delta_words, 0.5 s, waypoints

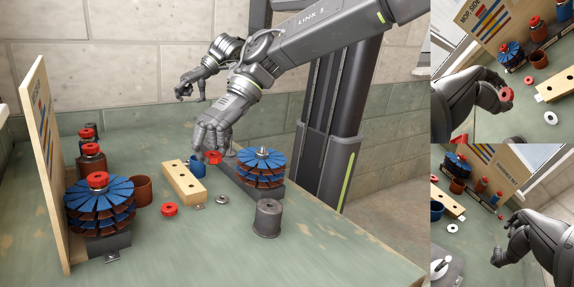R -71 206 796, -16 98 -8, -88 -18 -43, 26, tips 13 13 90, 13 66 91, 5 37 62, -8 34 55, -18 33 50. L 4 215 457, 0 100 -1, 82 1 57, 27, tips 13 -19 104, 20 -58 105, 5 -59 105, -8 -35 47, -18 -35 43. Base. Camera 358, 1 39 92, 100 -4 0

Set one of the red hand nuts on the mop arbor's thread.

R right 0 open 1i500500500m500500500r500500500l501500499 L right 87 up 14 away 81 tipaway 1 cw 24 close 15t501485496i499506498m500508498r500500500l500500500 B500500500
